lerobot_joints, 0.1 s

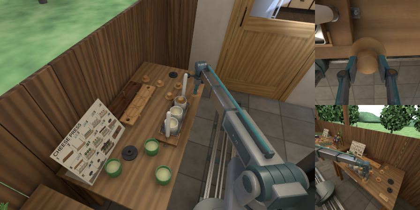R joints 63 83 183 183 0 -83 -63, 420 -733 103, 0 0 -100, -1 -100 0, 38. Torso joints 682. Base. Camera 329 331 1030, 25 -64 -73, -93 -36 -1
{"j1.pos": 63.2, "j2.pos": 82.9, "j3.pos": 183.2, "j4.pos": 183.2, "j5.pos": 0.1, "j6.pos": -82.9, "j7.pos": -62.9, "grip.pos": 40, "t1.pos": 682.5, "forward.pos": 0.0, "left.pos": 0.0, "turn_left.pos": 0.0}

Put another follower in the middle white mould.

{"j1.pos": 62.3, "j2.pos": 85.8, "j3.pos": 158.1, "j4.pos": 158.2, "j5.pos": 0.1, "j6.pos": -85.9, "j7.pos": -61.9, "grip.pos": 30, "t1.pos": 682.5, "forward.pos": 0.0, "left.pos": 0.2, "turn_left.pos": 0.0}
